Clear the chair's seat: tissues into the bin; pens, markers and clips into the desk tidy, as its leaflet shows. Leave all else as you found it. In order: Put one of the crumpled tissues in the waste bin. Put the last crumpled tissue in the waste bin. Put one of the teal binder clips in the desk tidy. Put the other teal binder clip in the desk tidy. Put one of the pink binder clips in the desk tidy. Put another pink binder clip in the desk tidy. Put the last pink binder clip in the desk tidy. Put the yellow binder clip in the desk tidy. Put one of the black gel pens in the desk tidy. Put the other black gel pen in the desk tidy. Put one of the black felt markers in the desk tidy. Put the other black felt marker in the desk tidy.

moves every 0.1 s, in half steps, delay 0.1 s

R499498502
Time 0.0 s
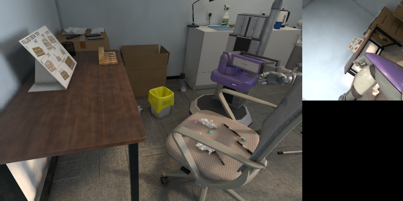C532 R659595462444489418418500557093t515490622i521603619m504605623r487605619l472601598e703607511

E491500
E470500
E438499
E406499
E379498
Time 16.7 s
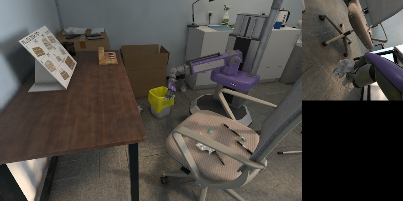C532 R542703595459591488522497403000t522545621i520562623m505549624r488550620l473552607e577649623

R465520616504542499500
R467516614504540501500
R469514615504540501500
R471512617504538501500
R477510618504538501500
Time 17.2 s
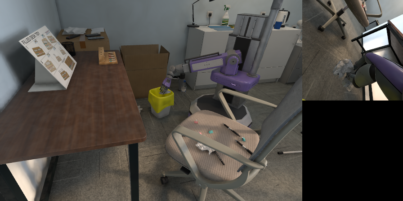C532 R533708627460591505484498401000t522545621i520562623m505549624r488550620l473552607e577653644

R483510619504538501500
R487512619504538501500
R493512620504538503500
R499512619504536503500
R502524611502534500500
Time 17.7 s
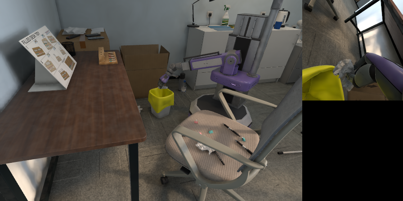C532 R530711660463591519451499413000t522545621i520562623m505549624r488550620l473552607e579655664

R505542594502530500500
R507554564504520501500
R504556529
R501544506502502500500
R500520498
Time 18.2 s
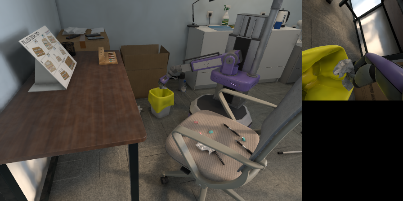C532 R531723678467591527436500423000t522545621i520562623m505549624r488550620l473552607e582665676

Rt496515493i500490498m500492496
Rt495509496i500494499m500494497
Rt494507497i500495499m500495497
hold
hold
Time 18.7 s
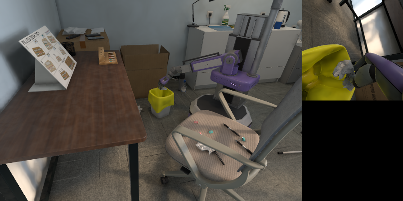C532 R531725678467591527436500423000t521543622i520562623m504550624r488550620l473552607e582667676

R498500500
hold
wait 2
Rt496506497i500498499m500498498r499502500l499502501
Rt495492500i501507501m499510501r499513501l498511502
Rt495476501i501515501m500527501r499526501l498527500
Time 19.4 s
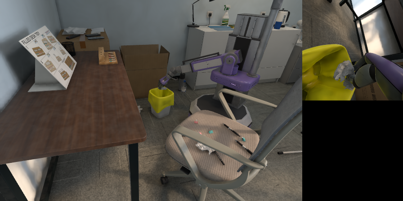C532 R531725678467591527436500423000t520543622i520562623m504550624r488550620l473552607e582667676

Rt496470501i500519500m500528499r500531500l500525499
Rm501521498r501519499
Rt499490499i500507499r501508498l502509498
Rr501502499
Rt500500499
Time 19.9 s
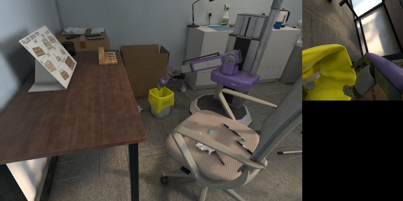C532 R531725678467591527436500423055t515512623i521582623m504582623r487582620l472581607e582667676

hold
hold
hold
hold
hold
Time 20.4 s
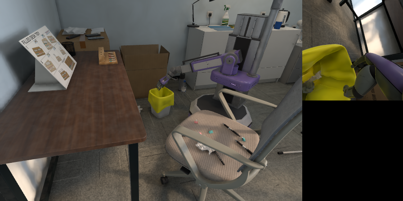C532 R531725678467591527436500423056t515513622i521583623m504583623r488583620l473584606e582667676

R500494498l500501500
R500470498t500496500i500504500m500503499r500504500l500504499
R499448490500498500500t500492500i500507500m500507500r500507500l499506498
R494446455500488500500t500491500i500509499m500509500r500509500l499507497
R488458415500478500500
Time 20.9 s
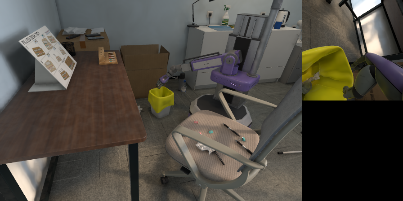C532 R531719677467591527437500423063t515509622i521587623m504587623r488587620l472588605e582662675

R487472393498472500500
R490478385498470502500
R497482382498470502500
R501484381498470500500
R507486382498468500500
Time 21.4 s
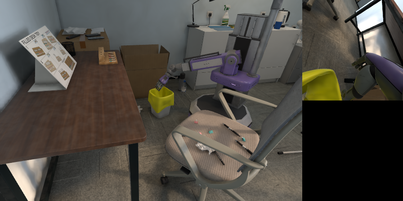C532 R528711649462591518457500410075t515503622i521593622m504593623r488593620l472593603e578655658

R513486383498468502500
R519484384496468501500
R521484382496468499500
R523482382496466499500
R523482386498466502500
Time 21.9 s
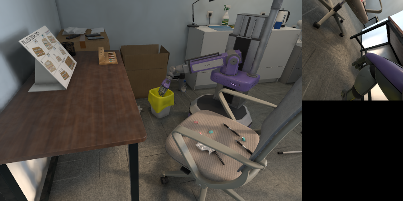C532 R532707616458591505485499401075t515503622i521593622m504593623r488593620l472593603e577652637

R519480384497464504500
R513478383495464503500
R509478382495464503500
R505476383495464503500
R507474384495464505500
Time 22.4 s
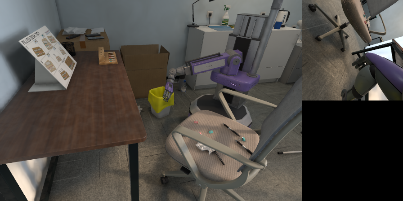C532 R537701584457590490518498402075t515503622i521593622m504593623r488593620l472593603e574648616

R511474384495466505500
R517474385495466505500
R520474388495466505500
R525472386495464505500
R529472387493466503500
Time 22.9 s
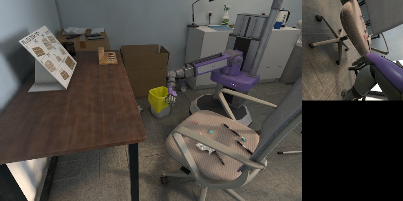C532 R540695555458588476545497411075t515503622i521593622m504593623r488593620l472593603e569644594

R531474387493466503500
R529474387495466505500
R527474387495468505500
R523476386493470503500
R519476386493470503500
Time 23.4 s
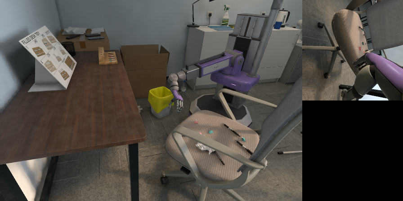C532 R548687521465585460573498431075t515503622i521593622m504593623r488593620l472593603e566639568

R519476384493470503500
R523476384493470503500
R527474385493472503500
R532474390493472503500
R538472390493472503500
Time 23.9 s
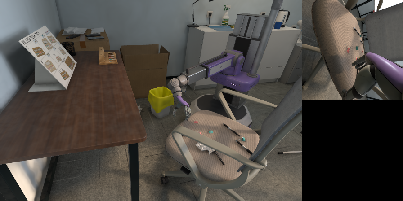C532 R555681489475582448589498454075t515503622i521593622m504593623r488593620l472593603e561635540

R542472393495474503500
R544472395495474503500
R549470398494474501500
R553468401494476501500
R556470405494476501500
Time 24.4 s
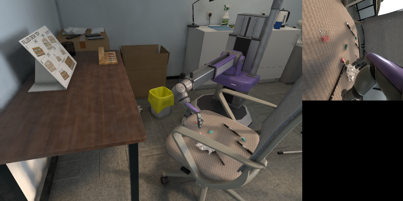C532 R567673459487579440598499478075t515503622i521593622m504593623r488593620l472593603e563630510

R553478415494478501500
R537500443496484501500
R520518471498492502500
R510516489
hold
